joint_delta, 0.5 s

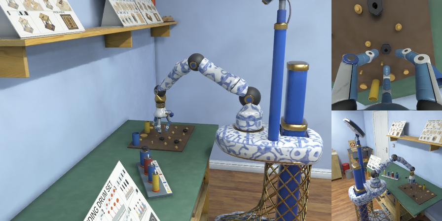R joints 3 52 -17 82 19 48 -59, 588 -132 81, 0 0 -100, 84 54 0, 43, tips 0 -29 147, 25 15 147, -26 15 147. Torso joints 534. Base. Camera 43 1728 772, 26 -93 -28, -97 -26 -3

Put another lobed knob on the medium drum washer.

R501502500503499491496499i500500500m500500500 B500500500
